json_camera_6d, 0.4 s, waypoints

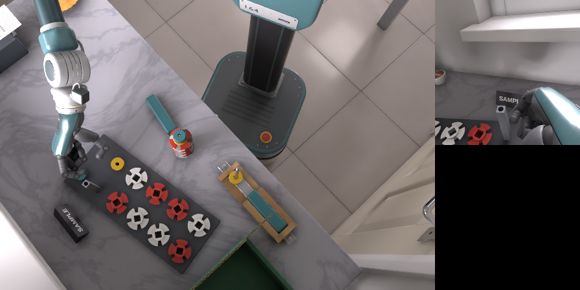R -273 49 913, 50 65 57, -71 69 -16, 20, tips 17 23 106, 17 71 108, 6 43 74, -10 40 66, -22 39 59. Camera 981, -1 -25 -97
{"arm": {"position": [-0.273, 0.049, 0.913], "rotation": [0.498, 0.328, -0.803, -0.710, 0.686, -0.160], "gripper": 0.020, "thumb": [0.017, 0.023, 0.106], "index": [0.017, 0.071, 0.108], "middle": [0.006, 0.043, 0.074], "ring": [-0.010, 0.040, 0.066], "little": [-0.022, 0.039, 0.059]}}

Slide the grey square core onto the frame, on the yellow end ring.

{"arm": {"position": [-0.314, 0.073, 0.945], "rotation": [0.541, 0.249, -0.803, -0.626, 0.756, -0.188], "gripper": 0.020, "thumb": [0.017, 0.023, 0.106], "index": [0.016, 0.071, 0.108], "middle": [0.006, 0.044, 0.074], "ring": [-0.010, 0.040, 0.066], "little": [-0.021, 0.039, 0.059]}}
